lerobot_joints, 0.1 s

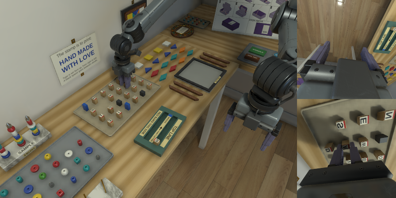R joints -26 -4 16 92 -9 -66 -10, 221 -318 33, 0 0 -100, -3 100 0, 23. L joints -15 -9 12 115 -35 -100 21, 330 240 216, 0 0 -100, 0 -100 0, 94. Torso joints 772. Base. Camera 778 247 725, -56 -43 -71, -60 80 -1
{"right_j1.pos": -26.3, "right_j2.pos": -4.1, "right_j3.pos": 16.3, "right_j4.pos": 92.3, "right_j5.pos": -9.0, "right_j6.pos": -65.7, "right_j7.pos": -9.7, "right_grip.pos": 24, "left_j1.pos": -15.2, "left_j2.pos": -9.1, "left_j3.pos": 11.7, "left_j4.pos": 114.9, "left_j5.pos": -34.6, "left_j6.pos": -99.7, "left_j7.pos": 20.5, "left_grip.pos": 100, "t1.pos": 771.8, "forward.pos": 0.0, "left.pos": 0.0, "turn_left.pos": 0.0}

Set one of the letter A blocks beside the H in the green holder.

{"right_j1.pos": -26.3, "right_j2.pos": -4.1, "right_j3.pos": 16.2, "right_j4.pos": 92.4, "right_j5.pos": -8.9, "right_j6.pos": -65.7, "right_j7.pos": -9.7, "right_grip.pos": 12, "left_j1.pos": -15.2, "left_j2.pos": -9.1, "left_j3.pos": 11.7, "left_j4.pos": 114.9, "left_j5.pos": -34.6, "left_j6.pos": -99.7, "left_j7.pos": 20.5, "left_grip.pos": 100, "t1.pos": 771.8, "forward.pos": -0.2, "left.pos": -0.1, "turn_left.pos": 0.0}
